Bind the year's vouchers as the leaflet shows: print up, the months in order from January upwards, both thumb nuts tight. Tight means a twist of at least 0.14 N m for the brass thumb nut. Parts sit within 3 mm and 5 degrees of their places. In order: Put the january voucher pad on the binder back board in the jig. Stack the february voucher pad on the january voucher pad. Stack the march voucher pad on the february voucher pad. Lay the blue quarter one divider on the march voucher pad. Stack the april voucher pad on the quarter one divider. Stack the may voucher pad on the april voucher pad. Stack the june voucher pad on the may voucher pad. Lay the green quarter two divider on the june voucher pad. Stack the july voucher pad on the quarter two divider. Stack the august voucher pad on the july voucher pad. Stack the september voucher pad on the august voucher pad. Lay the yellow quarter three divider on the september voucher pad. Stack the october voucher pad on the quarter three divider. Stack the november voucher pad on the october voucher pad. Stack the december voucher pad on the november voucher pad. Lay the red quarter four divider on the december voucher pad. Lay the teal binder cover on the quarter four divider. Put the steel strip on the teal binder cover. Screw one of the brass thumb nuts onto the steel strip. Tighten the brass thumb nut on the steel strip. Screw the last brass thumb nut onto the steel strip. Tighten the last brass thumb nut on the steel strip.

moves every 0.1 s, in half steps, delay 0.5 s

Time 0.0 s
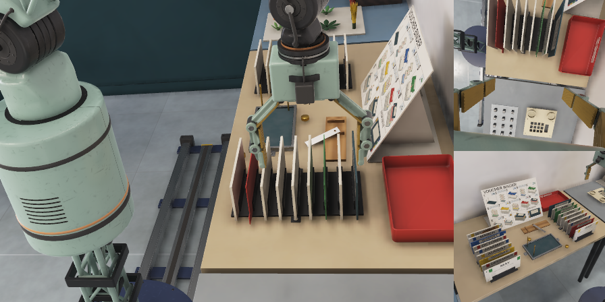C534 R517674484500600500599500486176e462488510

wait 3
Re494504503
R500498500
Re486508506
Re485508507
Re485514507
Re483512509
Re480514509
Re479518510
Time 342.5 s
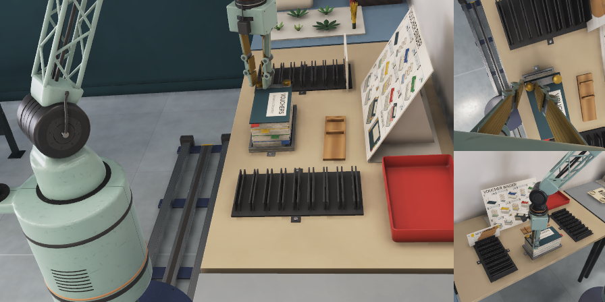C534 R497706644500600500589500454033e435531600

hold
hold
hold
hold
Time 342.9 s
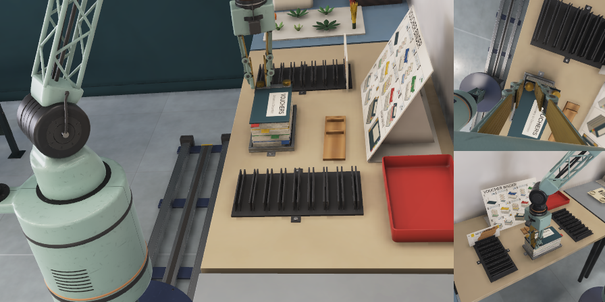C534 R497706644500600500599500512033e435531600

hold
R500502500
hold
hold
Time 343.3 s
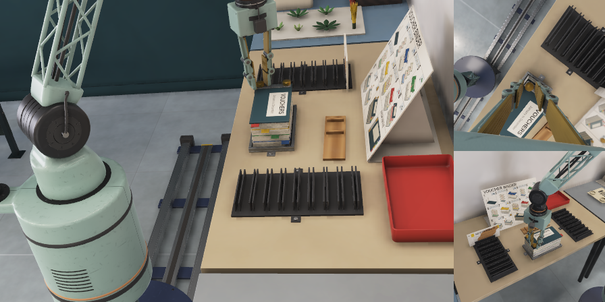C534 R497706644500600500594500534033e435531600

hold
R500500500501502499466
R500500500500510500500
R500500500500538500500
R501500501500568500500
R500500500500584500500
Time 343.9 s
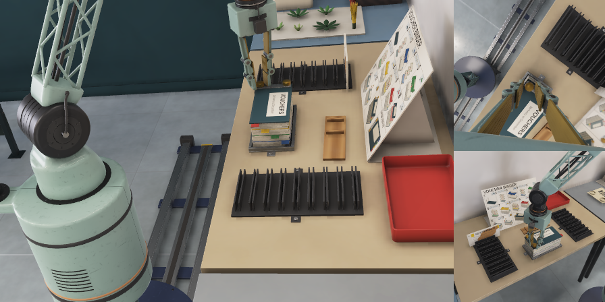C534 R497707644500600500594500534033e435531600

R500500500500584500500
R500500500500584500500
R500500500500584500500
R500500500500586500500
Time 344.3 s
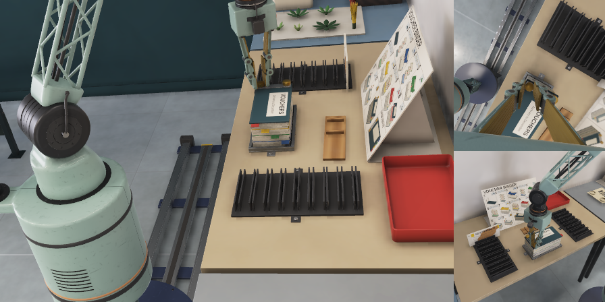C534 R497707644500600500599501516024e435531600

R500500500500586500500
R500500500500584500500
R500500500500584500500
R500500500500584500500
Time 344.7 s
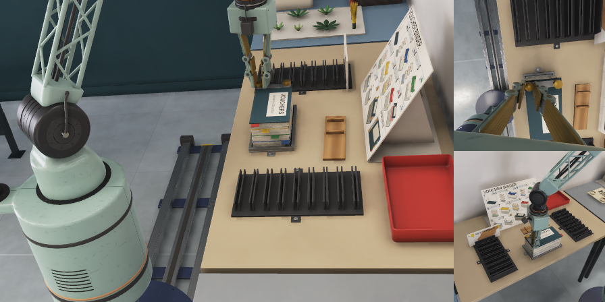C534 R497707644500600500590500457023e435531600

R500500500500584500500
R500500500500586500500
R499500501500586500500
R499500501500584500500
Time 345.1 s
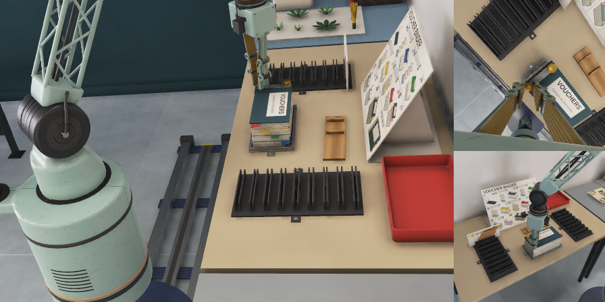C534 R497707644500600500549500413023e435531600

R500500500500584500500
R500500500500586500500
R500500500501586501500
R499500501500584500500
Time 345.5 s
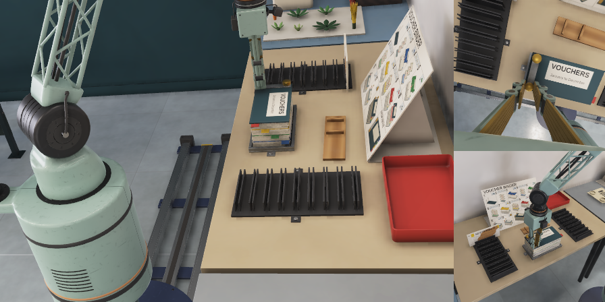C534 R497707644500600500489500401023e435531600

R500500500500584500500
R499500501499586501500
R500498500501586501500
R500498500500586500500
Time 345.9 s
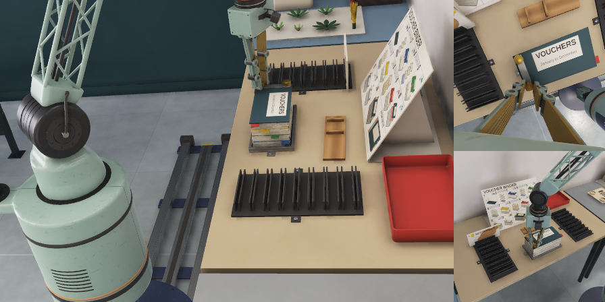C534 R497707644500600500434500425023e435531600

R500498500501586499500
R500498500500582500500
R500498500500552500500
R500498500500520500500
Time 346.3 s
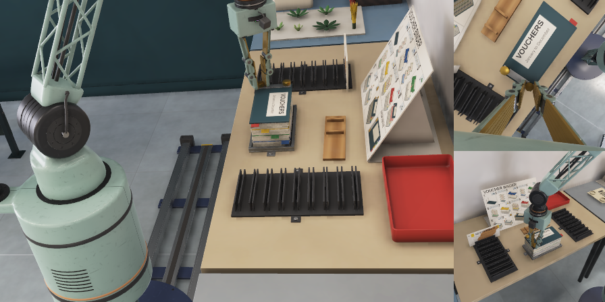C534 R497707644500600500403500475023e435531601

hold
hold
hold
hold
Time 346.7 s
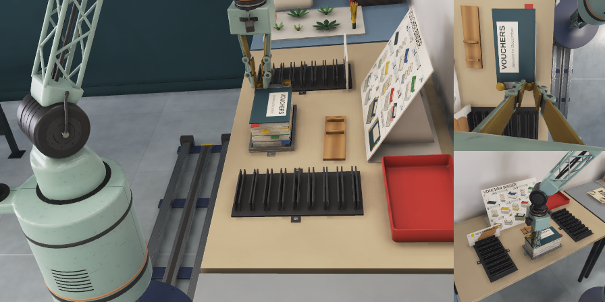C534 R497707644500600500405500533024e435531600

hold
R500496500
hold
hold
R500496500500526500500
R500496500500546500500
R500496500500538500500
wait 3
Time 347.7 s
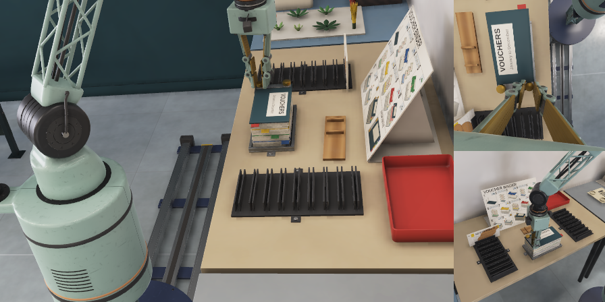C534 R497707644500600500407500536023e435531600

hold
hold
hold
R500496500500502500515
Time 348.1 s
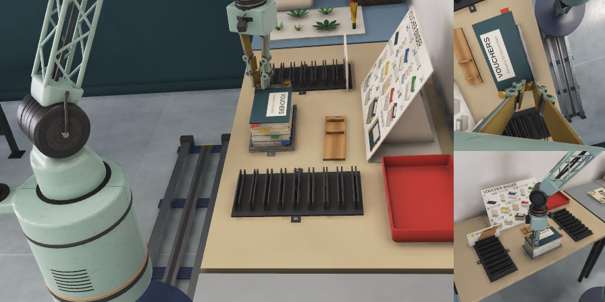C534 R497707644500600500417500555023e435531600

hold
hold
hold
hold
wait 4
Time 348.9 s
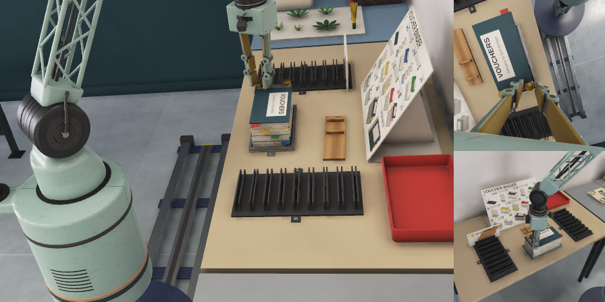C534 R497706644500600500417500556038e435531600

hold
R500502500
hold
R500502500
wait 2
R500472500500500500532
R496438502
R483400503
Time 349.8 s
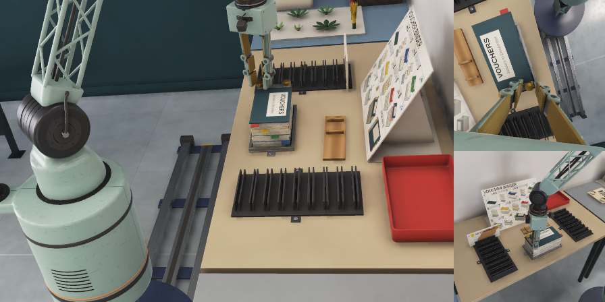C534 R497707644500600500417500556038e435531600

R470386505
R469396504
R476424502
R487464502
hold
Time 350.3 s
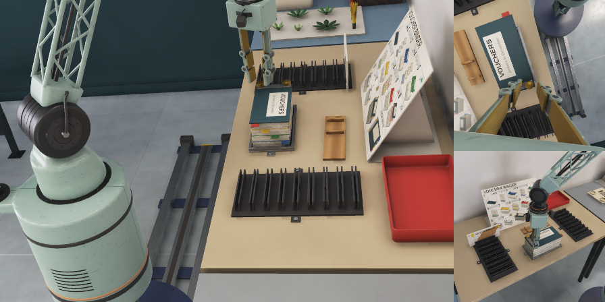C534 R497701644500600500417500556051e432529598

hold
hold
hold
hold
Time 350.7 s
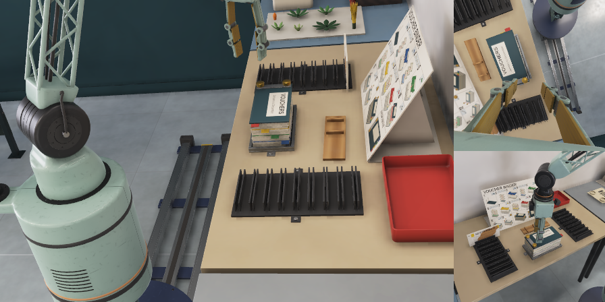C534 R491681645501600501417501556070e417521589

hold
hold
hold
hold
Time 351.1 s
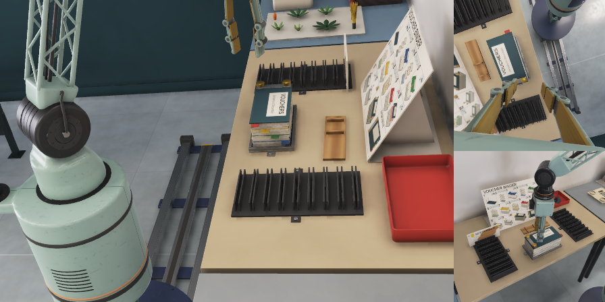C534 R490679645500600500417500556070e416521589

hold
hold
hold
hold
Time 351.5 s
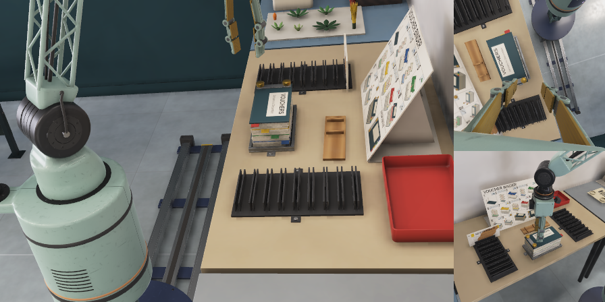C534 R491679645500600500417500556070e417521589

hold
hold
hold
hold
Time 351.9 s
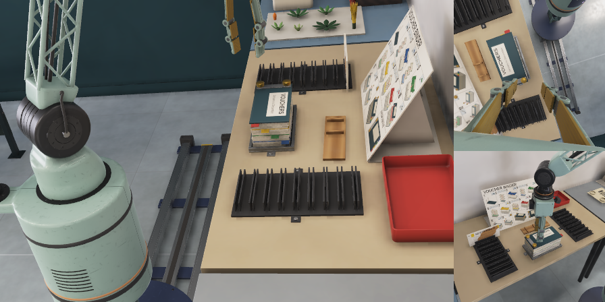C534 R491679645500600500417500556070e417521589

done
